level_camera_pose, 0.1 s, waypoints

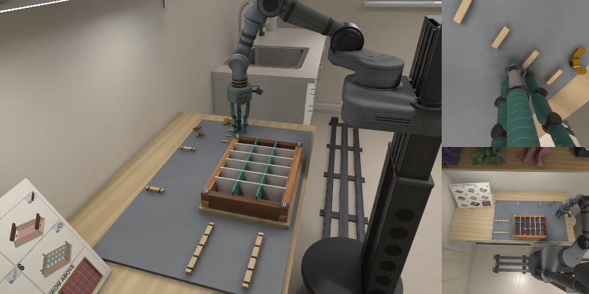R 60 647 1255, 0 100 0, -88 0 47, 29. Base. Camera 671, -2 50 86, 100 3 0
R515662564500600500412500547029 B500500500

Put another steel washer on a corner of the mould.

R515662564500600500412500547018
